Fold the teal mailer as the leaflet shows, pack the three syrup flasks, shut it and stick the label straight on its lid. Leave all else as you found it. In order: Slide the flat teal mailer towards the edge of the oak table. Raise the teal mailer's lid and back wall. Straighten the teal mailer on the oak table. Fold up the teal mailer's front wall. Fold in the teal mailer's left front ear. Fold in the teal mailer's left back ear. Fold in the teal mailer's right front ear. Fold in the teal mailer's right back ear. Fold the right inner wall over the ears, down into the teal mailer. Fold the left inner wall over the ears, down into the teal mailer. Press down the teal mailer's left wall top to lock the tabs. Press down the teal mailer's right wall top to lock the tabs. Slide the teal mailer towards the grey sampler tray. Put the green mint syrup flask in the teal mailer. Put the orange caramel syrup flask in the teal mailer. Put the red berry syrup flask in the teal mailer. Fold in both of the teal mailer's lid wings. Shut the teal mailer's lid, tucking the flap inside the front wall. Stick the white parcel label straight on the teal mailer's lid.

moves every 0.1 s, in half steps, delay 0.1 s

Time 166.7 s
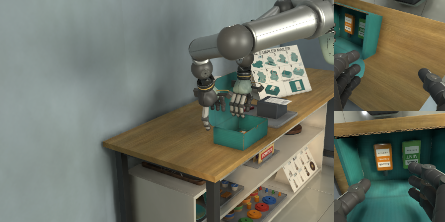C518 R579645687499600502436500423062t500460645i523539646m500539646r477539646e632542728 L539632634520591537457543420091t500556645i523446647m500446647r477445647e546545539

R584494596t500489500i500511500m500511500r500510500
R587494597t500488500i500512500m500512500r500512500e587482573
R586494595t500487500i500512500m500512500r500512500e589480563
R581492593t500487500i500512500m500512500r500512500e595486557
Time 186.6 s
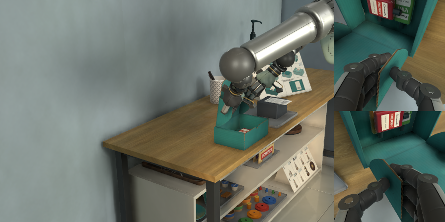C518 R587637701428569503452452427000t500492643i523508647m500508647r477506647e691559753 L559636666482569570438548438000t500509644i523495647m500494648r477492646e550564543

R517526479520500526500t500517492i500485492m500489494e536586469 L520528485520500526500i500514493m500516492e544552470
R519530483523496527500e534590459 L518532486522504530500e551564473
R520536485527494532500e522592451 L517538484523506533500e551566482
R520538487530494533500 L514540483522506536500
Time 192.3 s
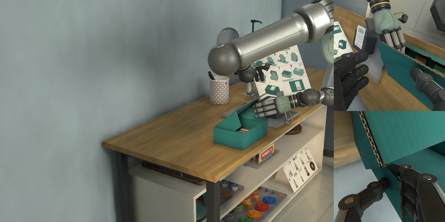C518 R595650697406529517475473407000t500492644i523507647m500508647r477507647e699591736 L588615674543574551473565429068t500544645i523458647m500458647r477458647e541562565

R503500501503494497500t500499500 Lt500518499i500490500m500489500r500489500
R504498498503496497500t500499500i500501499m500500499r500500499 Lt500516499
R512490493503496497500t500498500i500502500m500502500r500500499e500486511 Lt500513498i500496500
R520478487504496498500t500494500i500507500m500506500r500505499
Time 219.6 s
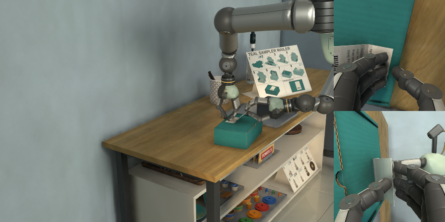C518 R584646683405520524481402510002t500494642i523517647m500514645r477517646e696606719 L563653695501600500408501540005t500513645i523489646m500490646r477489646e553542632

Rt500483502i500503500r500503500 Lt500499499
Rt500483502i500501500 Li500498501r500496502
Rt500487502i500498500m500501501r500499500 Lm500497501
Rt500491501r500498500
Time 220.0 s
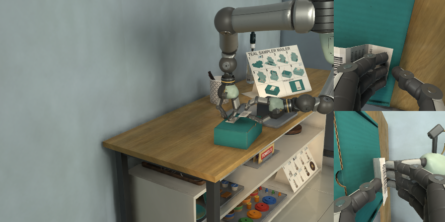C518 R584646683405520524481402510024t500477644i523520647m500518646r477520646e696606719 L563653695501600500408501540005t500513645i523489647m500490647r477489646e553542632

Lt500500499m500496501
Rt500498501r500499500
Rt500500501
Rt500502501 Lt500500501
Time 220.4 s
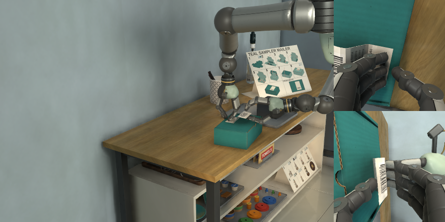C518 R584646684405521524481402510028t500473645i523518647m500519647r477519646e696606719 L563653695501600500408501540006t500513644i523489647m500489646r477489646e553542632

Rt500504500
Rt500505500 Li500497501r500495502
Rt500505499
R499500498t500504499
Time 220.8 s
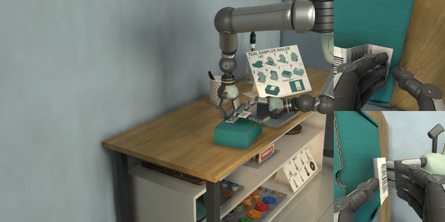C518 R584646684405521524481402509024t500477645i523518647m500519647r477519646e696606719 L563653695501600500408501540006t500513645i523489647m500489646r477489646e553542632

Rt500504499
hold
R499498498
Rt500502500 Lm500497502
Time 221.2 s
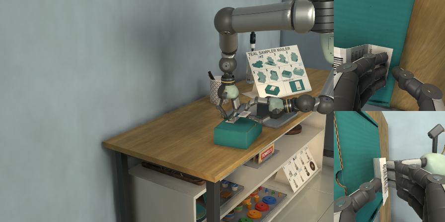C518 R584646683405521524481402510021t500480645i523518647m500519647r477519646e696606718 L563653695501600500408501540006t500513645i523489647m500489646r477489646e553542632

hold
R505500496
R512500493
R515502489t500499501e501502497 Lr500495502
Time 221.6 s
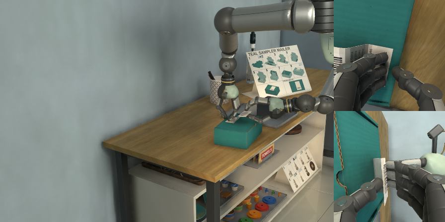C518 R586646683405521524481402510019t500482645i523518647m500519647r477519646e697606718 L563653695501600500408501540006t500513645i523489647m500489647r477489646e553542632

R514502492e500502496
R514500492e505502496
R519500487t500499500e507502495
R528496483
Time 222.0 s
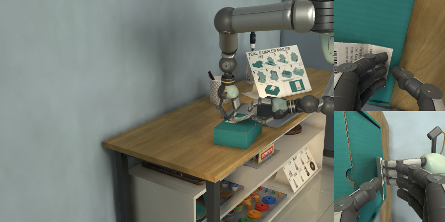C518 R588647681405521524481402509024t500477646i523518647m500519647r477519646e698607718 L563653695502600500408502540007t500513645i523488647m500488647r477488647e553542632

R540492476e533508485
R561480464498500501500t500505498e566512471
R575468456t500507497e579510467 Li500502500m500503500r500501501
R549476476 Li500502499m500502500r500501500
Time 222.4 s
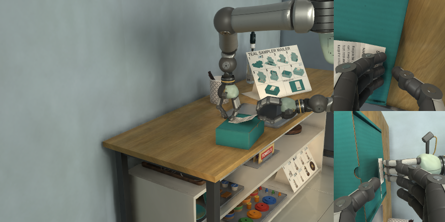C518 R600643675405520524481402510022t500479645i523518647m500519647r477519646e710608713 L564653695502600500408502540009t500513645i523487647m500486647r477486648e553542632

R514492492t500501499 Lm500502500r500501500
Li500501499m500502500r500501500
hold
hold
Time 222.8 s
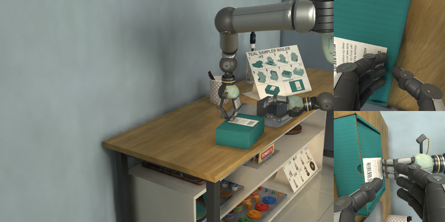C518 R601642674405520524482402510021t500480644i523518647m500519647r477519646e712608712 L564653695502600500409502540008t500513645i523489646m500487647r477487647e553542632

Lm500502500r500501500
R512494508 L496502495m500503500r500502500
R532488523e541482515 L496488495
R547484532e559472520 L513478485
R554482533 L543478468m500500499
